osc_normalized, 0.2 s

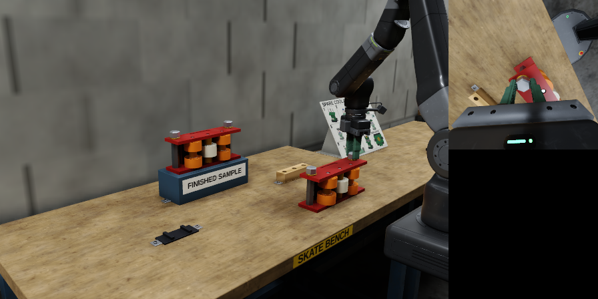R 441 -164 124, 0 0 -100, -88 48 0, 29. Base. Camera -263 1031 504, 72 -64 -26, -67 -74 -1

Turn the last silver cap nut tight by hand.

[0.001, 0.000, -0.002, 0.007, 0.007, 0.005, 0.29, 0.000, 0.000, 0.000]
